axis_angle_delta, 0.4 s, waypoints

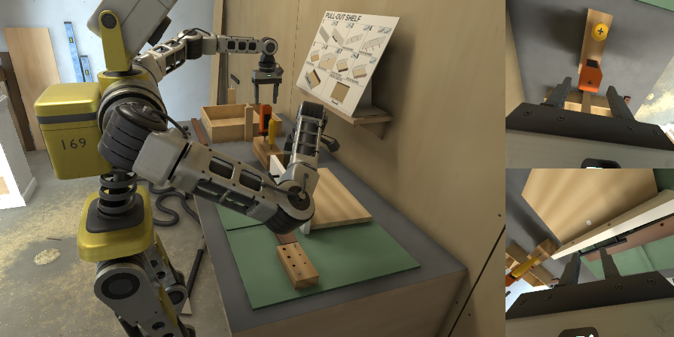R 474 3 989, 6 41 -91, -42 -82 -40, 36. L 542 421 1064, 0 0 -100, -100 5 0, 66. Base. Camera 73 -743 1431, 30 83 -48, 94 -33 2

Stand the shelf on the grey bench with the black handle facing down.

right position: 0.2 0.7 -1.5; rotation: 0.15 0.43 -0.89 28.8
left position: 0.0 0.0 0.0
base: 0.0 0.0 0.0
